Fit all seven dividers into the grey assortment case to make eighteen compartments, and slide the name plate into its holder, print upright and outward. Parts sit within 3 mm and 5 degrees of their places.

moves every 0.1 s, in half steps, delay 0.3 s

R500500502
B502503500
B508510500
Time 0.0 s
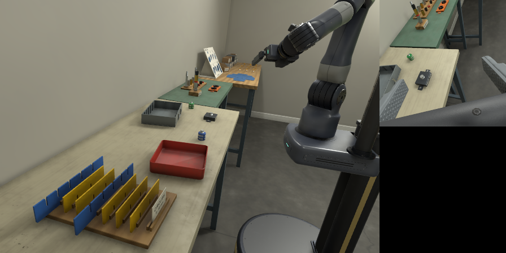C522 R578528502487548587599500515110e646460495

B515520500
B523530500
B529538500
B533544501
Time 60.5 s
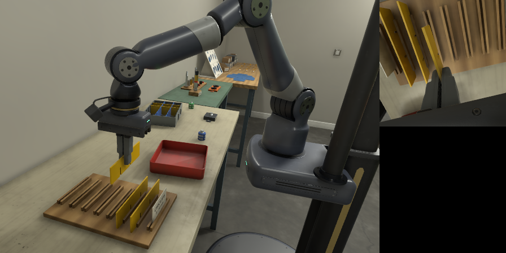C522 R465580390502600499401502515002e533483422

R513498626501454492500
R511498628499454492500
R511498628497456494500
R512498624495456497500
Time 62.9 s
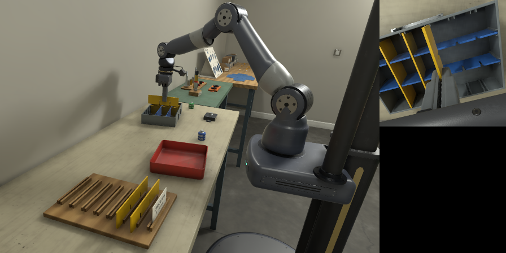C522 R473587538500600500490500400002e534490491

hold
hold
hold
R502498498
R501498496
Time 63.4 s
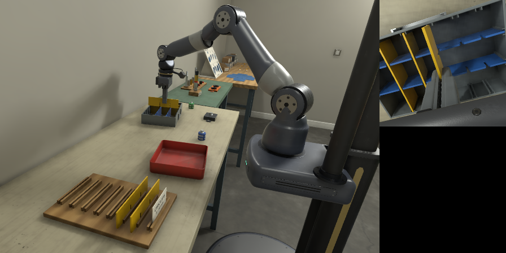C522 R473588538500600500490500401002e534491491

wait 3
R502500502
R502506502500500498500
R502510502
R500510502
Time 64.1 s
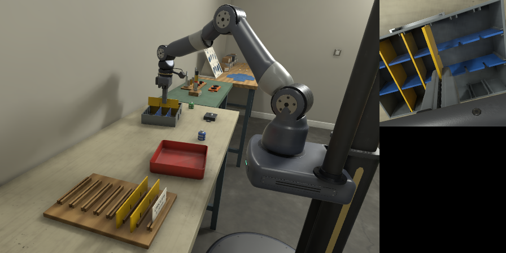C522 R473588538500600500490500401002e534491491

R502510500
R502510500
R502510500
R502510500
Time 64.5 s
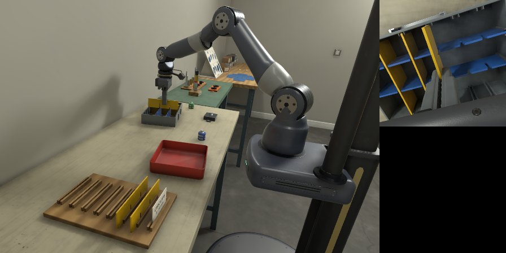C522 R473590538501600500490500401002e533492492

R502510498
R502510500
R502508500
R502508500
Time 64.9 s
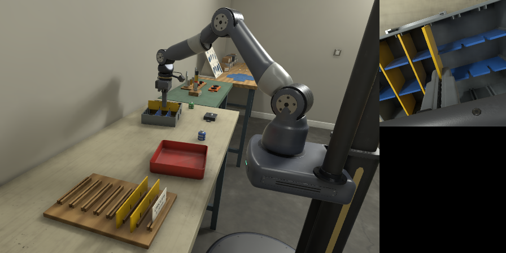C522 R473593538501600500490500401002e532493492

R502510500
R502510500
R502510500
R502510500
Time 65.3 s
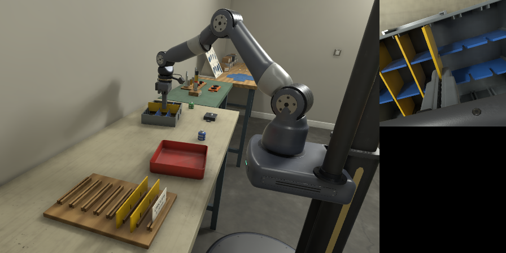C522 R473595538501600500490500401002e531494493

R502510500
R502510500
R502510500
R502510500
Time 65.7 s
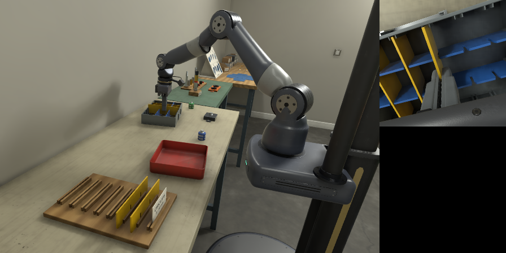C522 R473598538501600500490500401002e531495494

R502510498
R502510498
R502510500
R502508500
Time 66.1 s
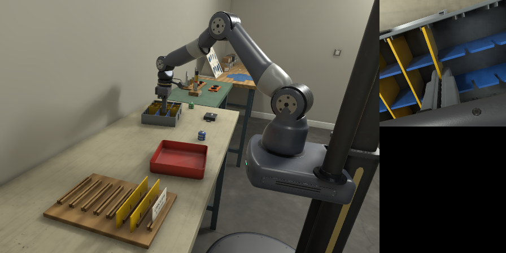C522 R473601538501600500490500401002e530496494

R502506500
hold
hold
R502498500
hold
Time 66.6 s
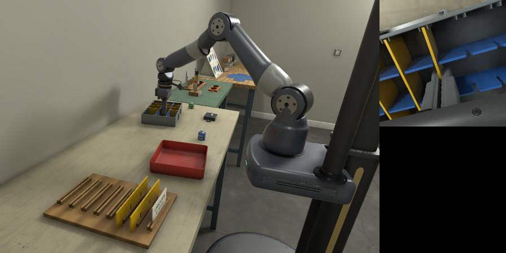C522 R473602538501600500490500401002e530497494

hold
hold
R500500500500500500513
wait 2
R502498500
R502488498
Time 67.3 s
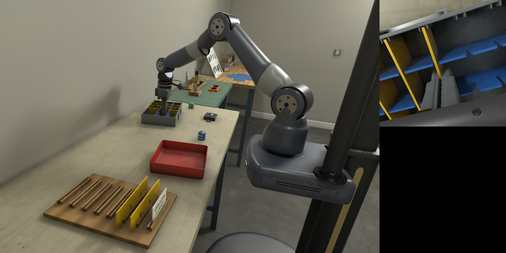C522 R473602538501600499490500401011e530497494

R504466497
R503442483501502504500
R501428449497506507500
R498430413494514509500
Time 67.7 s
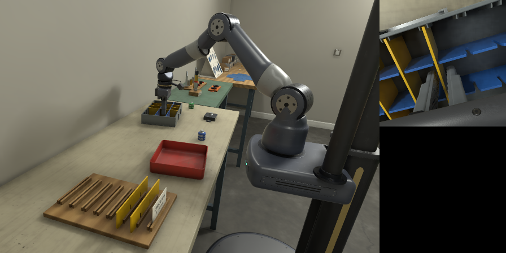C522 R473600538501600499490500401015e530496494

R498450387486526511500
R499472370478538512500
R498488366473544509500
R496494367470546505500
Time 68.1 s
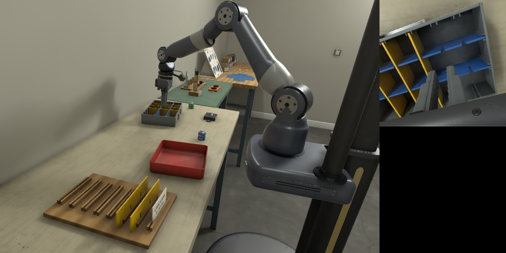C522 R472586525495600496482496402015e537483483

R496496365468548504500
R498498364467548500500
R500498364469546497500
R498498366469544496500
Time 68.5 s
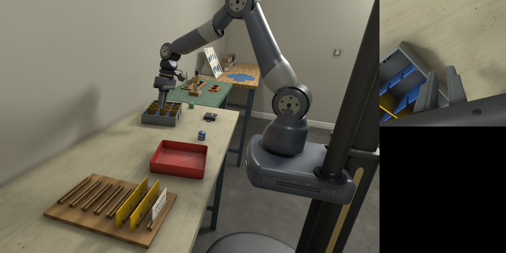C522 R472584496486597481452476415015e542476473

R498498366468544492500
R498498366470542489500
R498498364469542487500
R498498366469542485500
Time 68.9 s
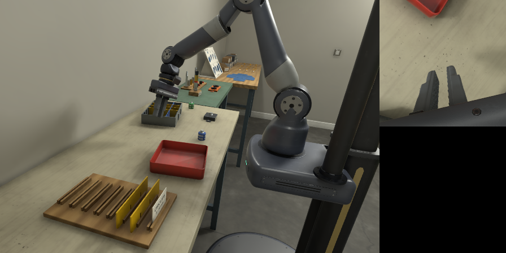C522 R472583467480591465427462444015e544472464

R498496368469540483500
R498496368470538481500
R498498366470536479500
R498498368472536479500
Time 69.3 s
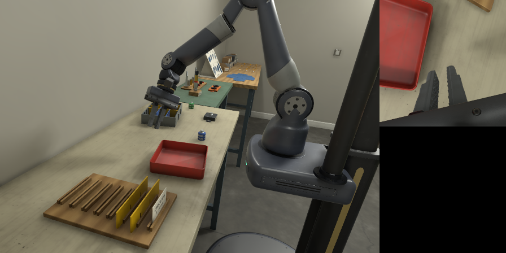C522 R472583438476585453410463478015e544471455

R498496368472536479500
R499496370473534476500
R498500366473530476500
R499504370476522480500
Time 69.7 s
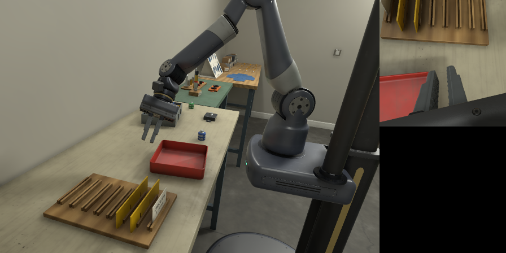C522 R471582406474577442403479514015e542472445

R500508378483510485500
R502516398490500492500
R500524431495496495500
R499524464498494498500
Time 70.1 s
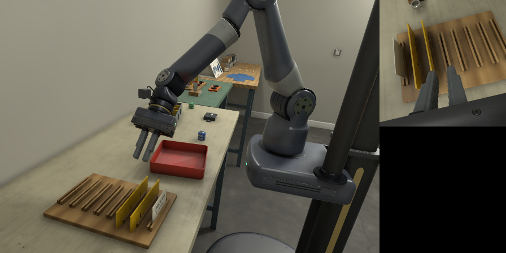C522 R472583381476572435405496531015e538475433

R501514486
hold
hold
hold
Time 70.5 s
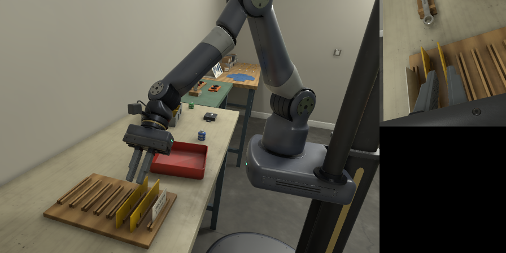C522 R472588368480571433404500528015e534480428

hold
hold
R501498504
hold
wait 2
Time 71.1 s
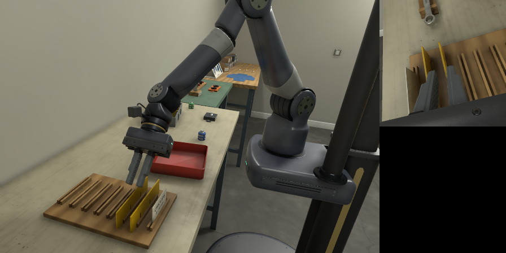C522 R472588368480571432404500528015e534480428

R500518502500500498500
R501538504
R500542502
R500534502
R502522502
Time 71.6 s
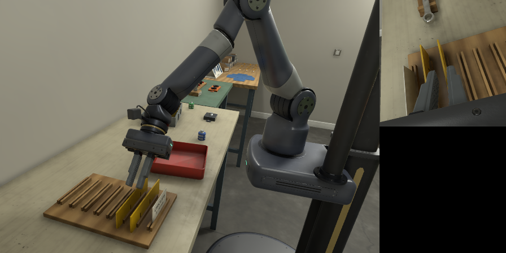C522 R472592368481571432404501528015e531482427

R502510502500502500485
hold
R500500502500500500500
hold
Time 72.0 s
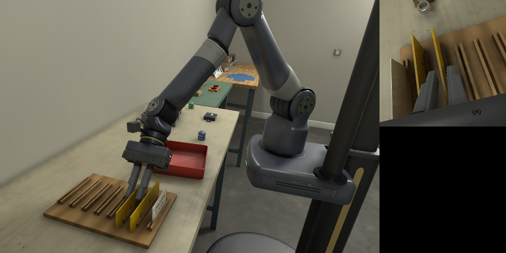C522 R472598368480571433404501529006e528485426

R502494502
R502470502
R501442506
R501420528498506502500
